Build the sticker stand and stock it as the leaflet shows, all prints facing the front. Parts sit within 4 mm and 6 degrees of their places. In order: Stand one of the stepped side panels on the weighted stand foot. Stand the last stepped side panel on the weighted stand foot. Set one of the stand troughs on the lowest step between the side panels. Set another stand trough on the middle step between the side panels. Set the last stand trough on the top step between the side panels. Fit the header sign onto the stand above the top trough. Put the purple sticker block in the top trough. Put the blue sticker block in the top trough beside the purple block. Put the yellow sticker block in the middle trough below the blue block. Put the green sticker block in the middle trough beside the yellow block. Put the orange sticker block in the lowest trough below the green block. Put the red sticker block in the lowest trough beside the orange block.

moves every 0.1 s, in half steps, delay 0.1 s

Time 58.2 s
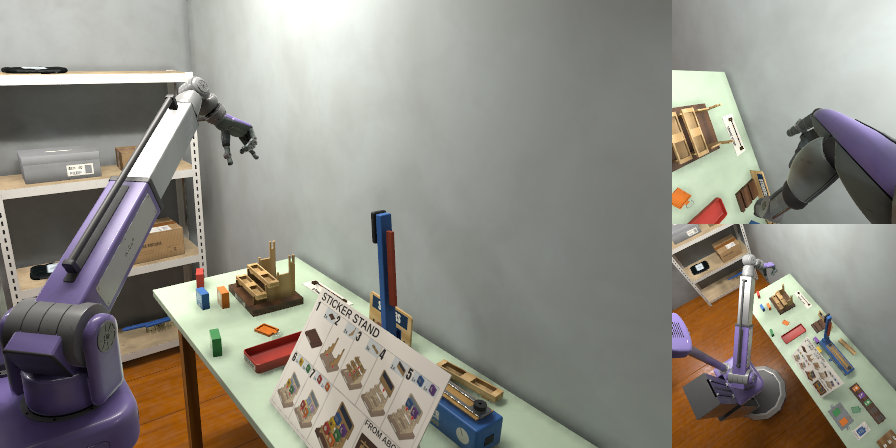C518 R432572631532590472559504581064t515492623i516603619m506541595r490535587l480537586e399536598

Rm500497493r500499495l502499493
Rr500499498l502500496
Rl501500498 B501497500
B502491500
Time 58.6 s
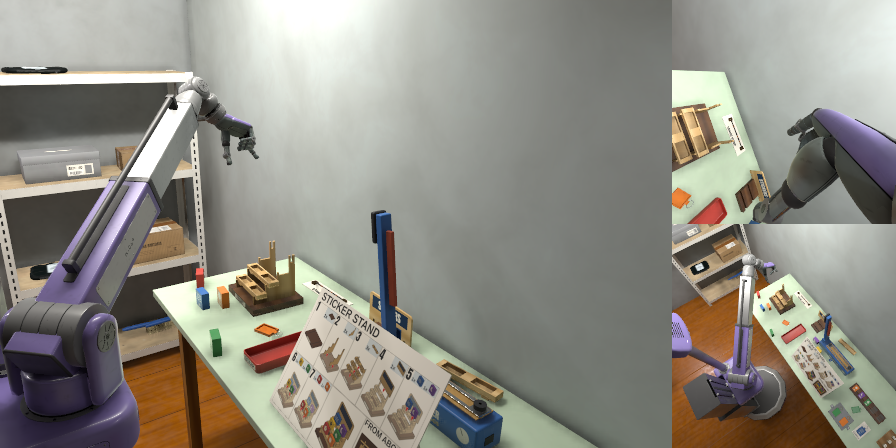C518 R432572631533590472559504581065t515490622i516603619m506537587r491532579l481533572e399536598

Rr500500499 B504485500
B505480500
B506475500
B508469500
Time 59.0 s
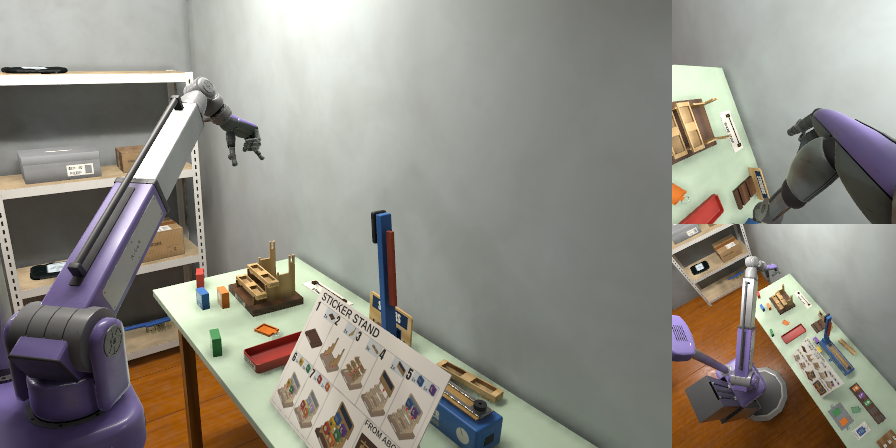C518 R438572626533590472559504581065t515490622i516603619m506537587r491531578l481532570e404536594

B509464500
B510459500
B512454500
B513450501
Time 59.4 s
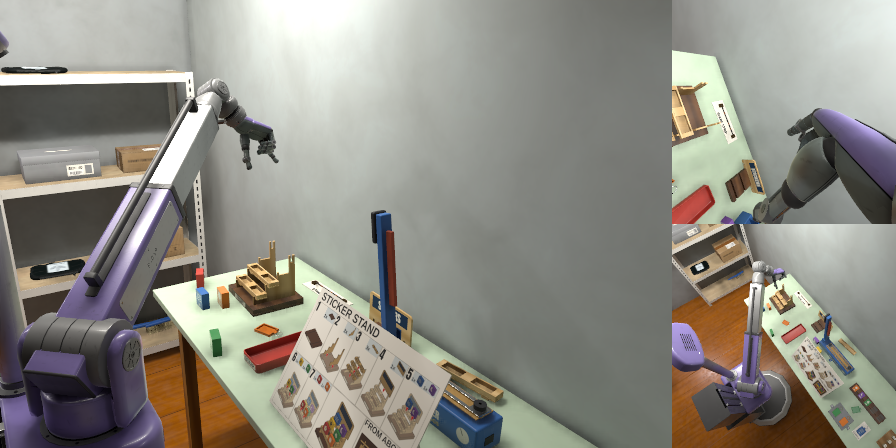C518 R451572615533590472559504581065t515490622i516603619m506537587r491531578l481532570e416536584

B513447501
B514442500
B516439500
B516436500
